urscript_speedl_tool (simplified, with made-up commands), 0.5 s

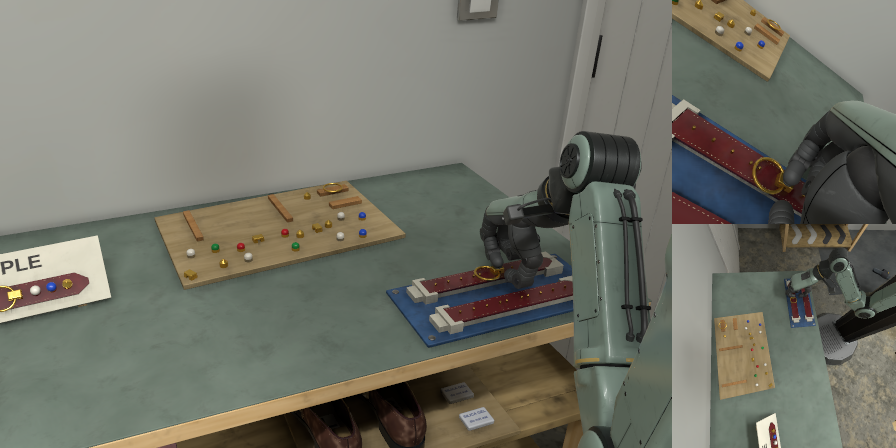R 248 520 798, -1 100 2, -28 -2 96, 7, tips 22 37 129, 24 74 128, 8 52 89, -13 48 80. Base. Camera 1393, 0 48 88, 100 1 0

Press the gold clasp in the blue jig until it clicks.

speedl(in_tool([0.000, 0.000, -0.049, 0.00, 0.00, 0.00]), a=5)
rq_move(237)
set_thumb([0.000, 0.000, 0.000])
set_index([0.000, 0.000, -0.001])
set_middle([0.000, 0.000, 0.000])
set_ring([0.000, 0.000, 0.000])
set_base([0.000, 0.000, 0.000])
